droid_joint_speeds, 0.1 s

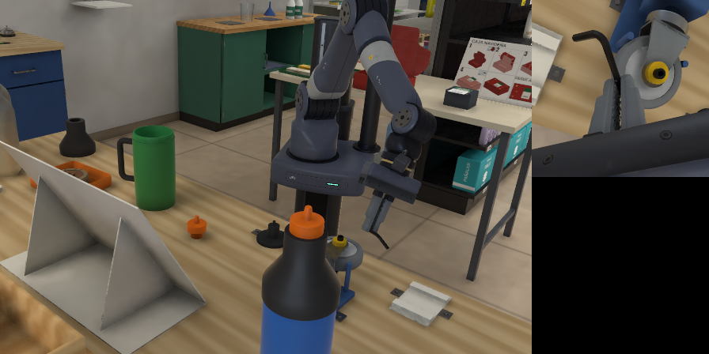R joints -31 46 70 -30 53 28, 604 228 933, 41 -23 -88, 26 -90 35, 5. Torso joints 478. Base. Camera 1564 264 1438, -88 -24 -40, -28 96 5

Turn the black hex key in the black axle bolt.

[-0.19, -0.03, 0.37, -1.21, 0.01, 0.07, 1.00, 0.000, 0.000, 0.000, 0.00]
